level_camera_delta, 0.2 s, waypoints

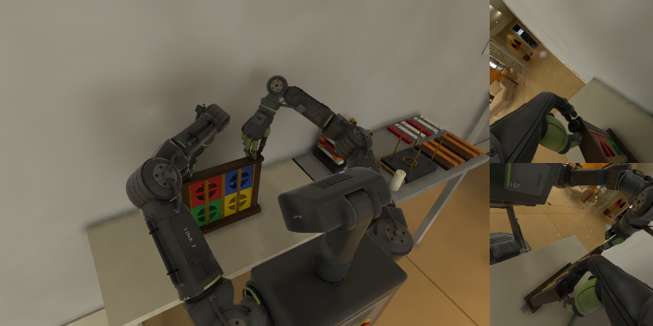R 77 693 856, -1 100 0, -62 -1 -79, 27, tips 14 26 124, 23 68 125, 6 69 125, -10 40 66, -22 39 60. L -156 692 726, 1 100 0, 94 -1 34, 28, tips 15 -26 124, 24 -69 126, 6 -69 126, -10 -40 66, -22 -39 59. Base. Camera 1736, 3 66 75, 100 -5 0

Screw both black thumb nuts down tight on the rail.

R500500500501490500501t500500500i500499500m500500500l500500500 L500501499500490500500t499500500i500500500r500500500l500500500 B500500500
